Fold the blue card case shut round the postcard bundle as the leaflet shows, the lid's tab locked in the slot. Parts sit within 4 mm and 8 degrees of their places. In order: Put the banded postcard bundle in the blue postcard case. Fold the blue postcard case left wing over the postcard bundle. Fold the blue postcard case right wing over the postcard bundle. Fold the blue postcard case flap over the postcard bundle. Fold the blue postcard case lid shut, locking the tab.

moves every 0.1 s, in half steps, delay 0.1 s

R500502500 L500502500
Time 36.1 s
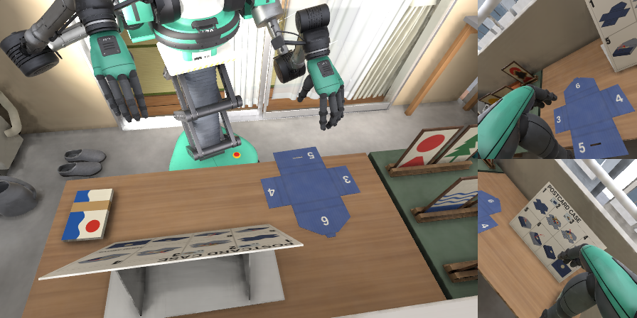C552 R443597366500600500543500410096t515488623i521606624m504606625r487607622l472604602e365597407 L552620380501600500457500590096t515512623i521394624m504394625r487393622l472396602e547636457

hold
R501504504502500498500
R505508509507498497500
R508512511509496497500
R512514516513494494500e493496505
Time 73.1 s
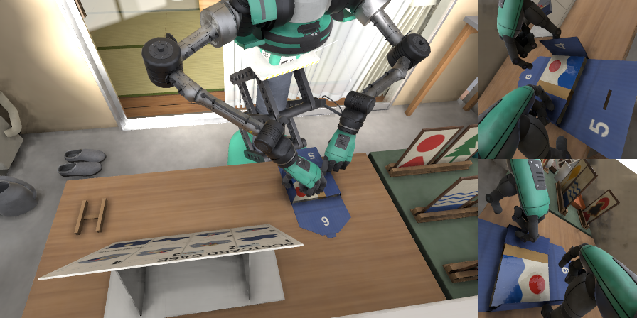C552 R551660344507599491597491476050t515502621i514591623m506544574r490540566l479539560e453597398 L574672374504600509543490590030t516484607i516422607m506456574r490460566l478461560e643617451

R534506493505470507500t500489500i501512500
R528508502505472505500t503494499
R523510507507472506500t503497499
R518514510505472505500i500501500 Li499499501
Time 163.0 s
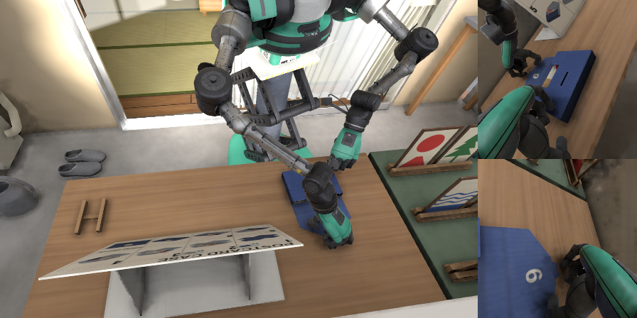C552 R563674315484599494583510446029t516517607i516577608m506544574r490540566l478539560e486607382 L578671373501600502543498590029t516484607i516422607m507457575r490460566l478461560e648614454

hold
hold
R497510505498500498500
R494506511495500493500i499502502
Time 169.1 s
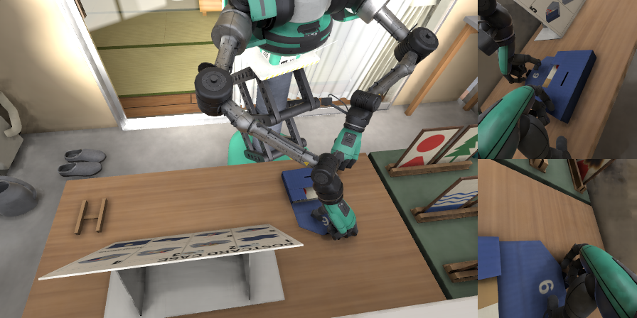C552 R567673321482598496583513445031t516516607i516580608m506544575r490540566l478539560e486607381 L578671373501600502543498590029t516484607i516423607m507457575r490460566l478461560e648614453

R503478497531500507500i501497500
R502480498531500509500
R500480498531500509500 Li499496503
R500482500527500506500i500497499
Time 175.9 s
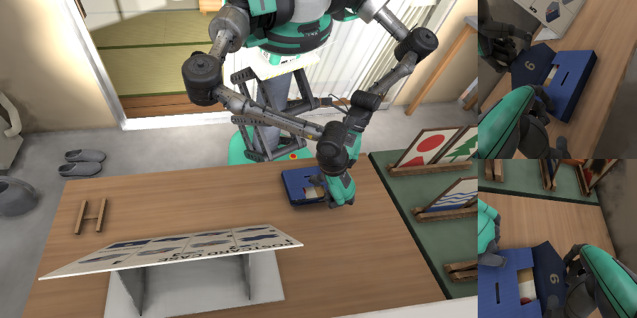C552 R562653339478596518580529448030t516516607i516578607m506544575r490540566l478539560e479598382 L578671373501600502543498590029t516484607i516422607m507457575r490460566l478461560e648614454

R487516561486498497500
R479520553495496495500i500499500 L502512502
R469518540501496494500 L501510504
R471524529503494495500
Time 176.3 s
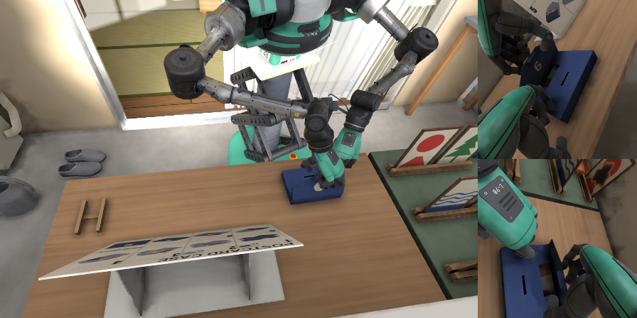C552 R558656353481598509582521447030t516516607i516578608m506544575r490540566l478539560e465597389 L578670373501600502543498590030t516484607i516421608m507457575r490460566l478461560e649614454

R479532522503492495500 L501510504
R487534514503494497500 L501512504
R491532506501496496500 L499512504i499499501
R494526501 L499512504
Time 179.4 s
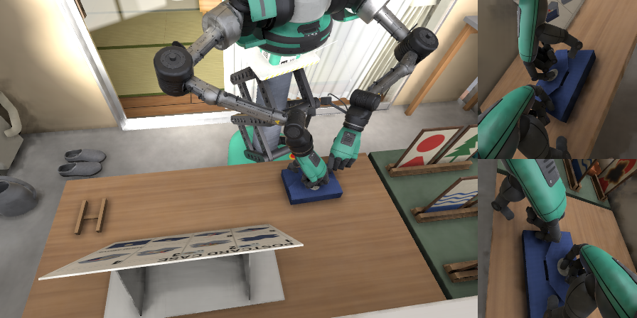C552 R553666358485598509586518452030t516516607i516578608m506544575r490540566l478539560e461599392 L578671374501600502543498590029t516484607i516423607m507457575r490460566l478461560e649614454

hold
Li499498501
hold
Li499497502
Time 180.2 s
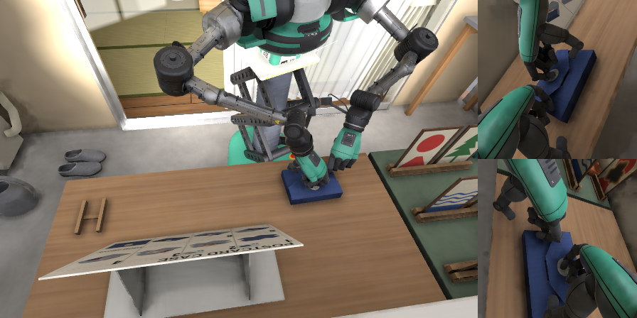C552 R553666358485598509586518452030t516516607i516578608m506544575r490540566l478539560e461599392 L578671373501600502543498590029t516484607i516423607m507457575r490460566l478461560e648614453

R500512500
R500510500 Li499497502
R500510500i500501501
L502510500
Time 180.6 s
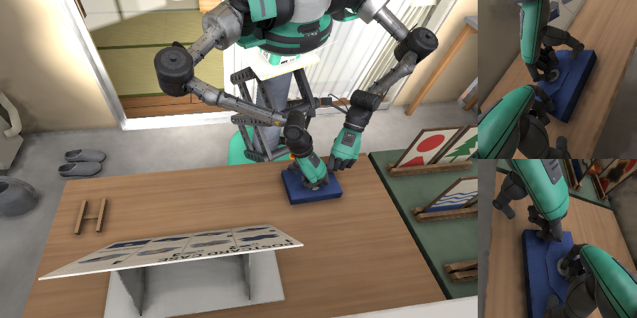C552 R553667358485599508586517451029t516516607i516577606m506544575r490540566l478539560e461600392 L578671373501600502543498590029t516484607i516422607m507457575r490460566l478461560e648614453

hold
Ri499502502 Li499497502
R500502502 L502504500
R498494502 L502496500
R500482500i499502502 L502484498i499497501
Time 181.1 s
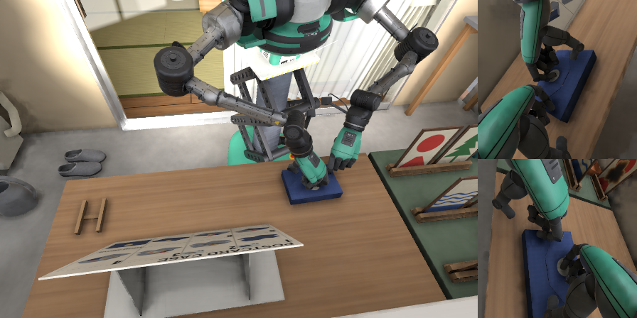C552 R553667358485598509586517452030t516516607i516578608m506544575r490540566l478539560e461600392 L578670373501600503543497590030t516484607i516421609m507457575r490460566l478461560e649613453

R500470498i500501501 L500472498
R500476500i500499500 L500476500i500502499
Ri500499499 L500488502
R502500500 Li500503499
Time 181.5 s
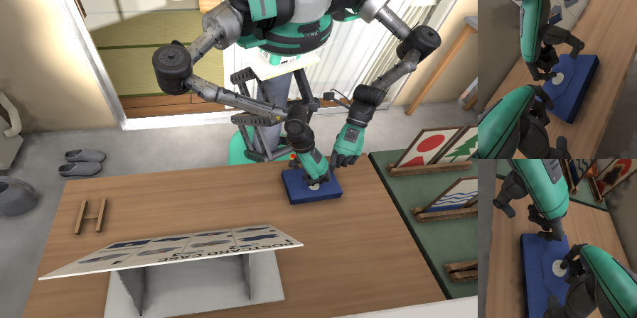C552 R553662358485598509586518452030t516516607i516578609m506544575r490540566l478539560e461598392 L578666373501600503543497590030t516484607i515420609m507457575r490460566l478461560e649612453

Li500501499
R500502500 Li500501499
hold
hold
R500500502 L498502502
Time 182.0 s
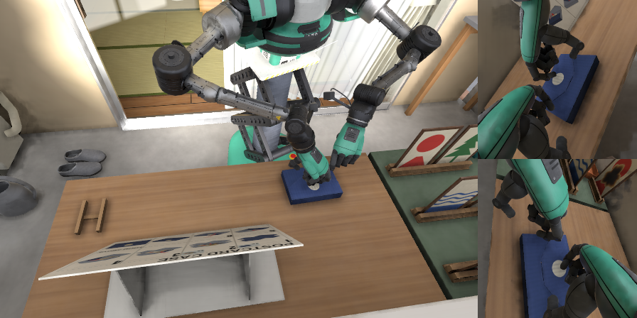C552 R553662358485598509586518452030t516516607i516578608m506544575r490540566l478539560e461598392 L578665373501600503543496590029t516484607i516422607m507457575r490460566l478461560e649612453

Le500492498
R500502502
hold
hold
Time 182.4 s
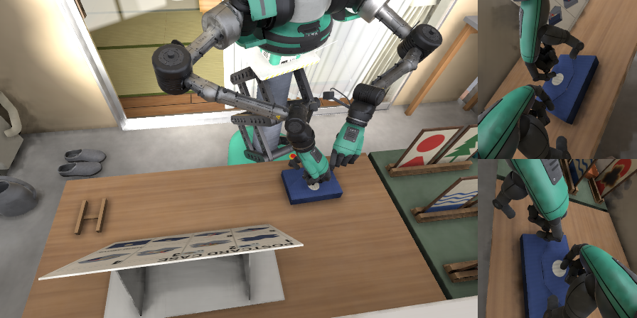C552 R553662358485598509586518452030t516516607i516578608m506544575r490540566l478539560e461598392 L578665373501600503543496590029t516484607i516422607m507457575r490460566l478461560e649611453

R492484500498502498500t499496505i499504505 L505484503498498500500t499504505i499496505
R481468502497504495500t499491511i499509513 L513466507t499509511i499491513
R459458508495504493500t499488515i500511516 L531452519498496502500t500512516i500489517
R438458511494506491500t500486513i501511512 L547450528498494502500t501513513i500489512
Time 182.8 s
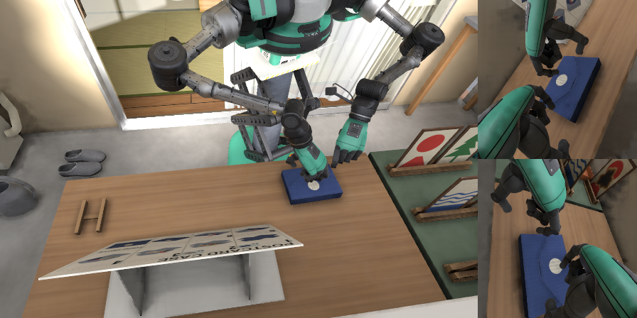C552 R551657358487599507585515450039t516510615i515585617m506544575r490540566l478539560e458597394 L580660374501600502542497591039t515490614i515415617m507457575r490460566l478461560e651609454

R421466514494506489500t501491507i501506505 L560456535498494502500t500510507
R415474517494506489500i500505501 L564466536498494502500t501505502i500495501
R415482517496506491500t500498500 L556480533t501503500
R419488513495506493500t500498500 L542488523500496500500t500501500e525484534
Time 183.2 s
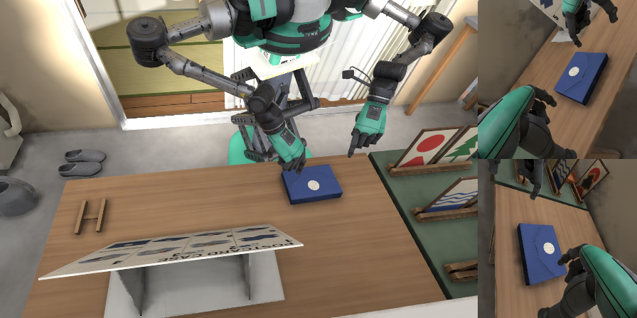C552 R534650361495600502584505445055t516499625i515595625m506544575r490540566l478539560e444589409 L593651381500600500538500593055t516501625i515405625m507457575r490460566l478461560e660606464

R434494511497504493500t499498500e464480572 L522496513t499501500
R452496506499502494500
R475498503t499500500
hold
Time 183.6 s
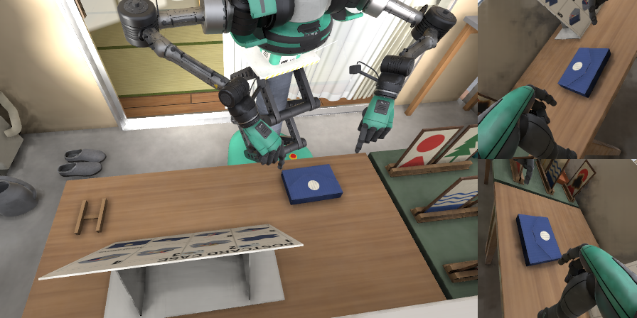C552 R522648363500600500582500443058t515497625i515596625m506544575r490540566l478539560e435584424 L597650384500600500536500593057t515502624i515404625m507457575r490460566l478461560e664603469

hold
hold
hold
hold
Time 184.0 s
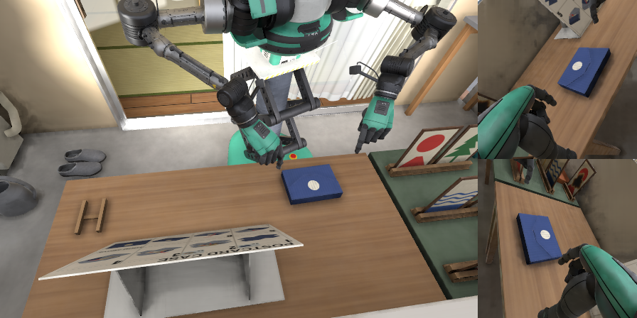C552 R522648363500600500582500443057t515498625i515596625m506544575r490540566l478539560e435584425 L597650384500600500536500593057t515502625i515404625m507457575r490460566l478461560e664604469

hold
hold
hold
L500502500
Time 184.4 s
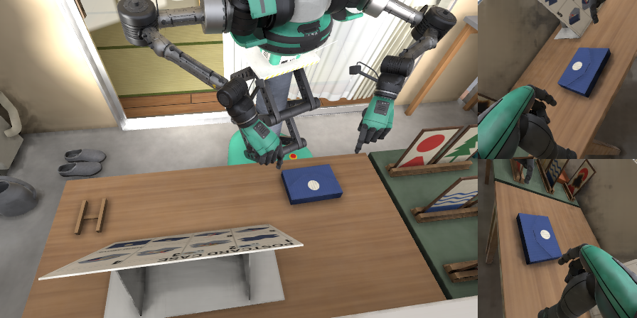C552 R522648363500600500582500443057t515498625i515596625m506544575r490540566l478539560e435584425 L597650384500600500536500593057t515502625i515404625m507457575r490460566l478461560e664603469

hold
hold
hold
hold
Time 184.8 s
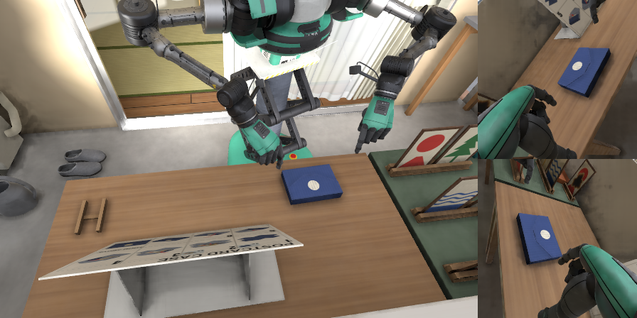C552 R522648363500600500582500443057t515498625i515596625m506544575r490540566l478539560e435584425 L597650384500600500536500593057t515502625i515404625m507457575r490460566l478461560e664603469

done
